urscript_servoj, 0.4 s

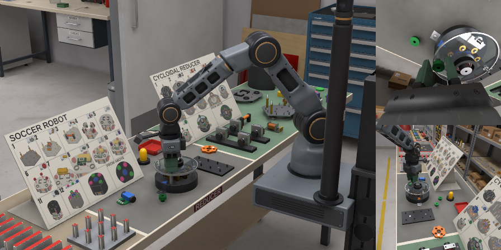R joints -42 29 98 0 53 1, 411 316 94, -1 0 -100, 65 -76 0, 30. Torso joints 490. Base. Camera -544 1677 899, 51 -78 -37, -84 -54 -2
servoj([-0.7329, 0.5112, 1.7167, 0.0014, 0.9210, 0.0227])
rq_move(174)
set_torso([0.490])
set_base([0.000, 0.000, 0.0000])

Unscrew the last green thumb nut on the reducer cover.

servoj([-0.7330, 0.5127, 1.7153, -0.0025, 0.9222, 0.9910])
set_base([0.000, 0.000, -0.0002])
